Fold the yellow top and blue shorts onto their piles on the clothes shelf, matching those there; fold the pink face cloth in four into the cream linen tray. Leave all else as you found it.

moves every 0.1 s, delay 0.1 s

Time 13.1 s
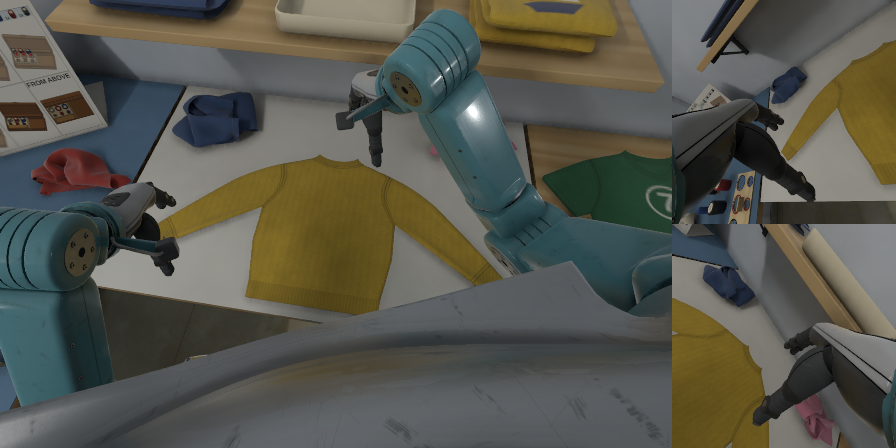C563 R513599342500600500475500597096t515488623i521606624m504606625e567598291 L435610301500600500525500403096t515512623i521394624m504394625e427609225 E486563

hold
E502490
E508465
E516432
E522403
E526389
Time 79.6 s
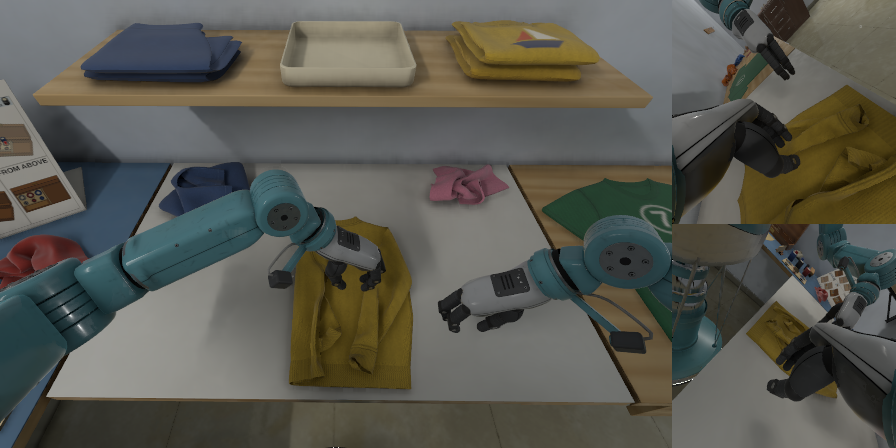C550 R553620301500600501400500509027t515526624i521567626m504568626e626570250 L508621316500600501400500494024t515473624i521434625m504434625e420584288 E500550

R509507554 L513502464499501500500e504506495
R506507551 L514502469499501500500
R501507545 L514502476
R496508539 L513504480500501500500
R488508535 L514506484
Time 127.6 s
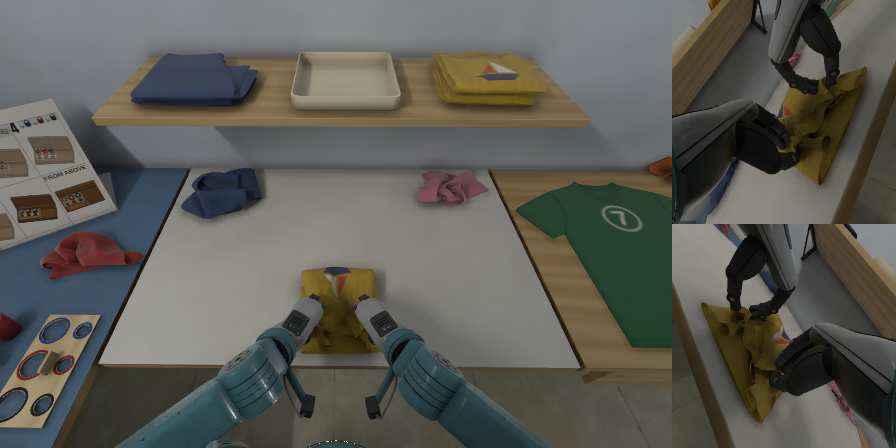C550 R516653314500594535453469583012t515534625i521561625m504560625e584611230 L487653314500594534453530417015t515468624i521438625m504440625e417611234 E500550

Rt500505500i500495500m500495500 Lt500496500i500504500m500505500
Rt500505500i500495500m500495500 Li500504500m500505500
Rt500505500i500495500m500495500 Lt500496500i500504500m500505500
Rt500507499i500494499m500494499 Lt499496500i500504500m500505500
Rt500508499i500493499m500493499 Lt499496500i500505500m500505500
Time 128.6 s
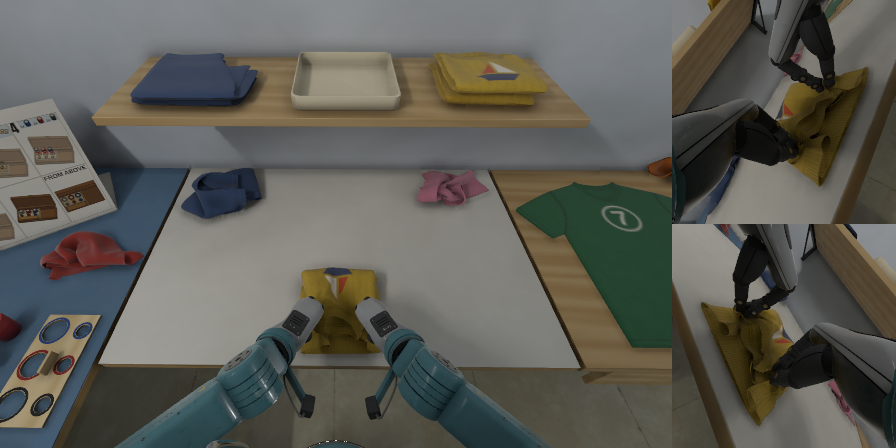C550 R516653314500594535453470583000t515536626i521551626m504552627e584611230 L487654314500594534453530417000t515460625i521449626m504452626e417611234 E500550

Lt501494497i499505498m500503498
Rm500490494 Lt502486495i499509497m501505497
Lt502480492i498513495m501507496
Ri496488495 Lt503478491
hold
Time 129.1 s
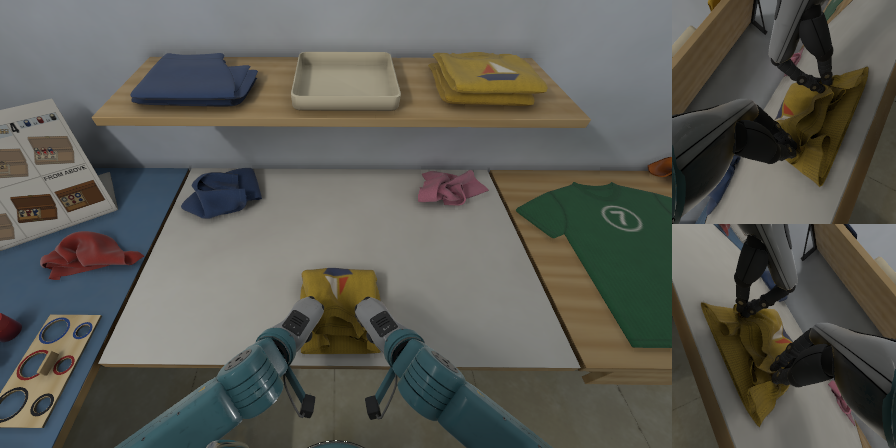C550 R516653314500594535453470583000t513540626i524549625m503553627e584611230 L487653314500594534453530417000t514459625i522452625m504453625e417611234 E500550

Li499512495
hold
Lt503480492
R500498500 L499498500
R501495501 L499495501
R501491503 L499491502i495509496
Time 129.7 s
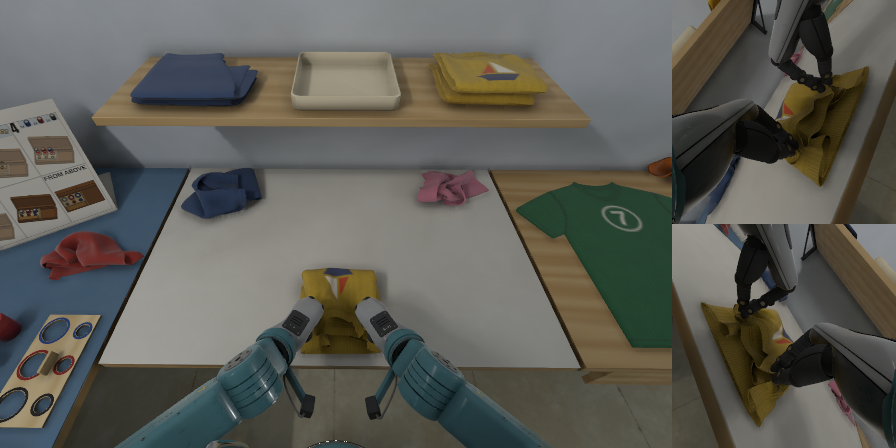C550 R516653314500594535453470583000t512540626i523549625m502553627e584611230 L487653314500594534453530417000t514456624i524454624m504453625e416611234 E500550

R502487504 L499487503
R502485504 L498485503i496510495
R502485503 L498485504i499512495m501507496
R501486503 L498485503t503500500i502499500m500497499
R501485503 L499484503
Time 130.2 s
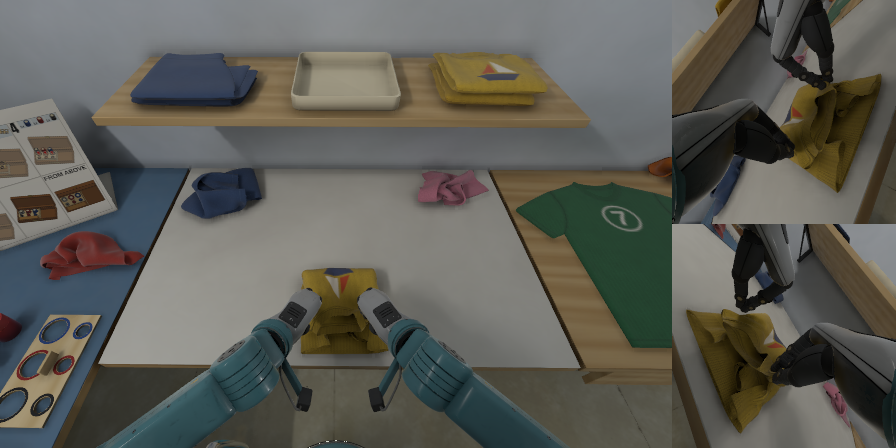C550 R517646315500594534453470583000t512540626i523549625m502553627e586610233 L486647315500594534453530417000t512457624i518450625m504452626e415611236 E500550

R502485503 L499485503
R502485503 L498485503t503490497i500504498m500502499e495497509
R502488502 L499487502t504487496i500505498m501504499e495497508
R501491501 L499490501t504489497i500504499m501503499e498498505
R501494501 L499494501t503496499i500499500m500501499e499500502
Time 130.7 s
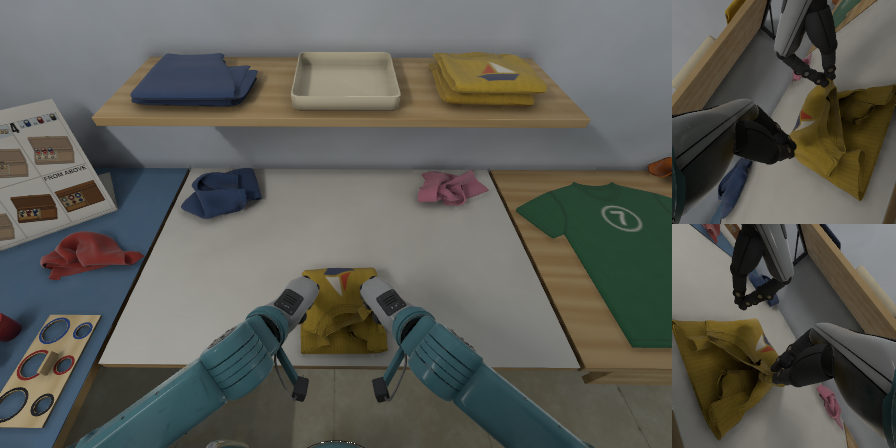C550 R518639317500594535453470583000t512540626i523549625m502553627e587610235 L485639317500594534453530417000t512458624i521453625m504450625e413610240 E500550

Lt503498499i500498500m500500499e500500501
Lt503491497i499504498m500503498
Lt504484494i499510496m500506497
Lt504481493i498512495m500507497
Lt504484494i498510496m501506498
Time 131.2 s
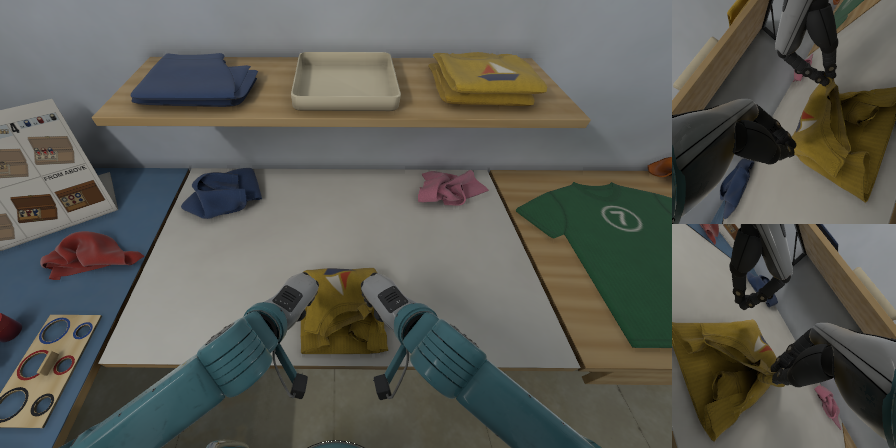C550 R518638317500594535453470583000t512540626i523549625m502553627e587610236 L485638317500594534453530417000t513456624i521450625m504449625e413610240 E500550

Lt504489496i499508497m501504498
Lt504491497i501506498m501504498
Lt504492497
hold
Lt503491497
Lt503490496i498507497
hold
Lt503489496i499507497
Lt504487496i499508497m501505498
Lt504487495i499508496
Lt504489496i499507497
Lt503490496m500504497
Lt504488496i500508497m500505497
Lt504487495i499509496
Lt504486495i499510496m500506497
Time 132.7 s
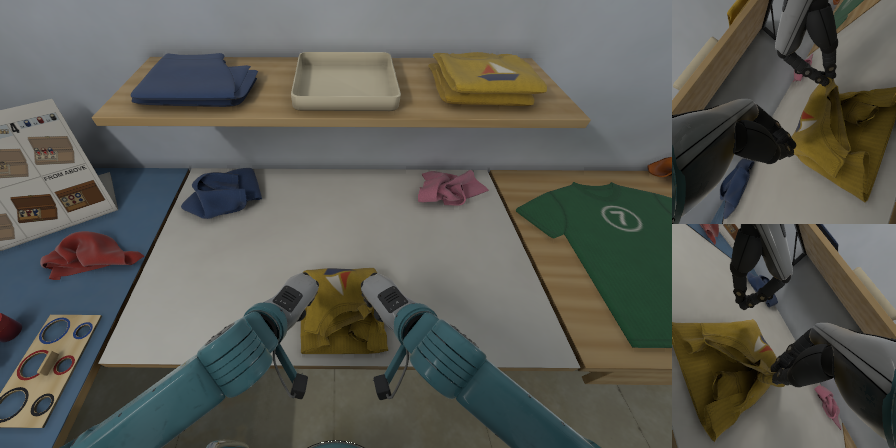C550 R518638317500594535453470583000t512540626i523549625m502553627e587610236 L485638317500594534453530417000t513455624i522450625m504449625e413610240 E500550

Lt504487495i499509496
Lt504487495
Lt503488496i498508497m501505498
hold
Lt503489496
Lt503493497i499506498m500504498
Lt503493498i500505498
hold
Lt503493498
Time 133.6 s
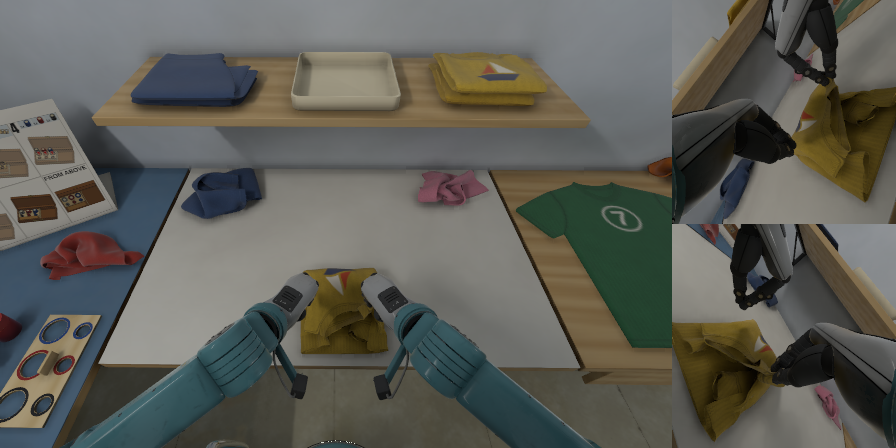C550 R518638317500594535453470583000t512540626i523549625m502553627e587610236 L485638317500594534453530417000t513456624i521451625m504449626e413610240 E500550

Lt503499500i500498501m500501500
Lt503500500
hold
Lt502495499i499502499m500502499
Lt502493498i499504498m500502498
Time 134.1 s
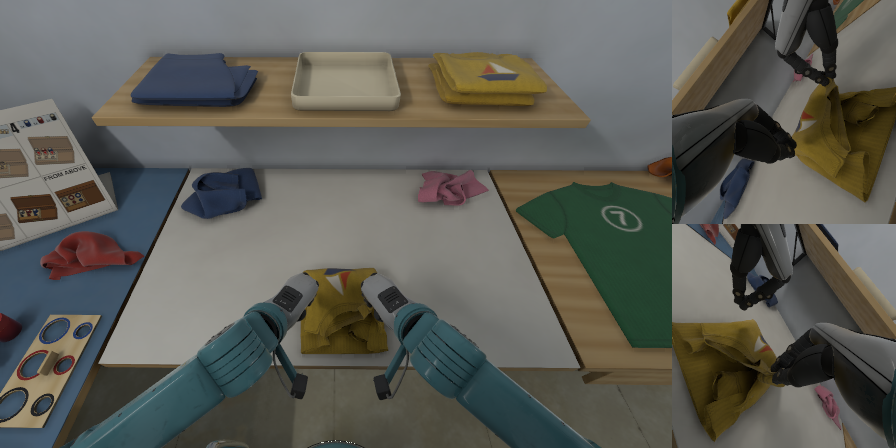C550 R518638317500594535453470583000t512540626i523549625m502553627e587610236 L485638317500594534453530417000t513457625i522450626m504449626e413610240 E500550

Lt502494498
Lt503497499i500500499m500501499
Lt503496499i500501500
Lt503494498m501502499
L501501500499500500500t503498499i500495501m500498500
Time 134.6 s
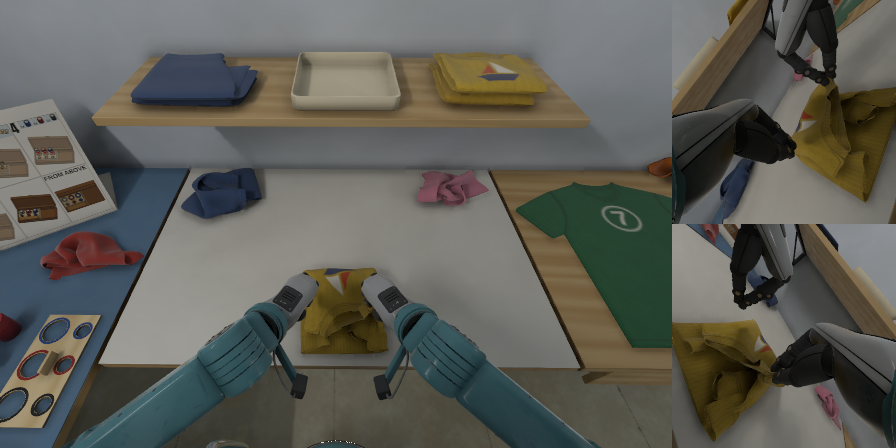C550 R518638317500594535453470583000t512540626i523549625m502553627e587610236 L485638317500594534453530417000t512458625i521451625m504449625e413610240 E500550

L501501499498500500500t503509500i500489501m500490500
L502502499497499500500t502517500i500487499m500486500
L503503499496499499500t501517500i500484499m500486500
L503506499495498499500t500511500m500490500
L503507498494498499500
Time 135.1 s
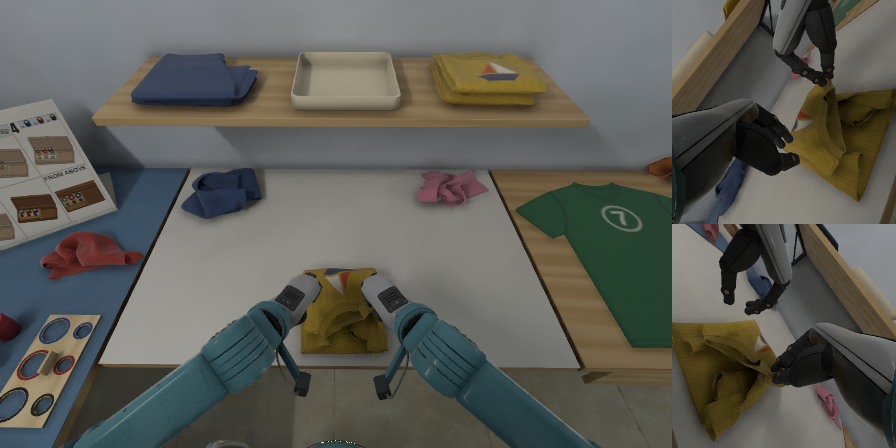C550 R518638317500594535453470583000t512540626i523549625m502553627e587610236 L486639317500596529454526415023t515473624i521435625m504434625e414610241 E500550

L504508498494498499500
L503510498494498500500i500499500
L502511498493498500500
L502511499493498499500
L502513499494498499500
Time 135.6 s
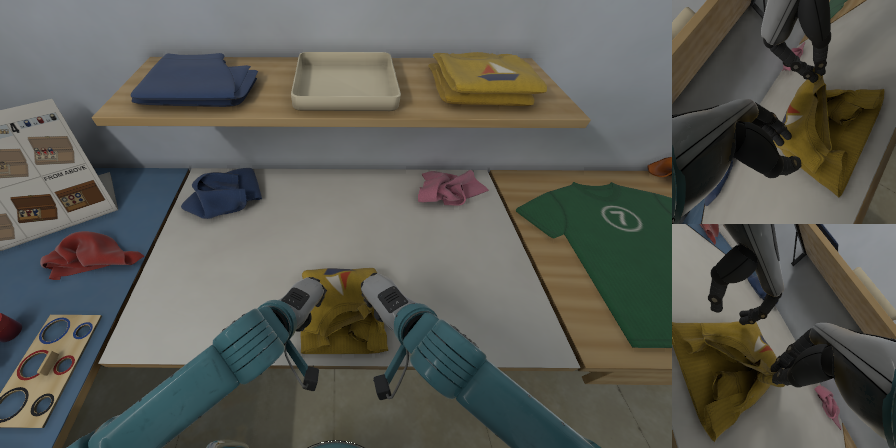C550 R518638317500594535453470583000t512540626i523549625m502553627e587610236 L487644315500598519457517411030t515476624i521431625m504431625e418611242 E500550

L501514498495498500500
L501516498496497500500
L501517498497497499500
L500516499
L500514500
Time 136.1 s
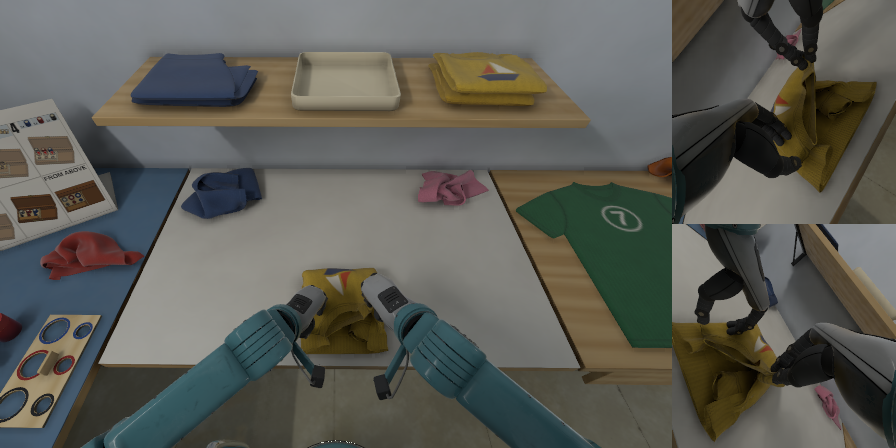C550 R518638317500594535453470583000t512540626i523549625m502553627e587610236 L488652314501599510462510408030t515476624i521431625m504430625e421612242 E500550

L500511500
L500508500
L500505500
hold
hold
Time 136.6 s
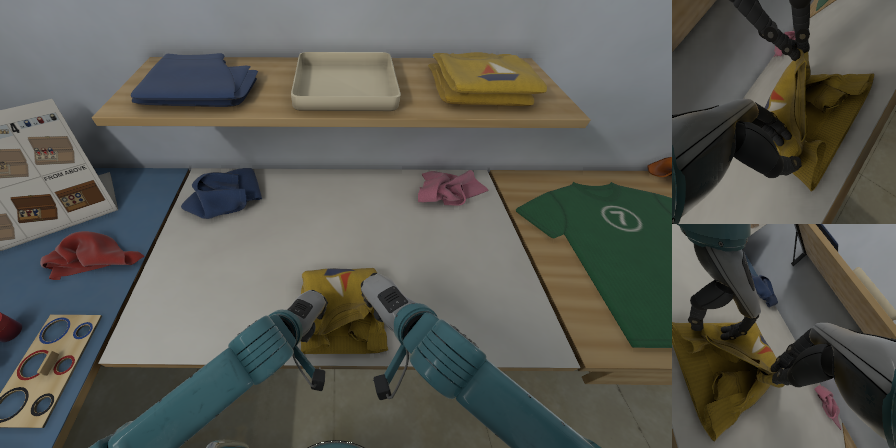C550 R518638317500594535453470583000t512540626i523549625m502553627e587610236 L488656314501599511462510408030t515476624i521431625m504431625e421612241 E500550

hold
L499501499t500498500i500501500m501501500
L499501498t500495500i500504500m500505500
L499501498t500495500
L499502498t500495500i500505500m500505500
L498502498t500496500i500505500m500505500
L498501497t500496500i500505500m500505500
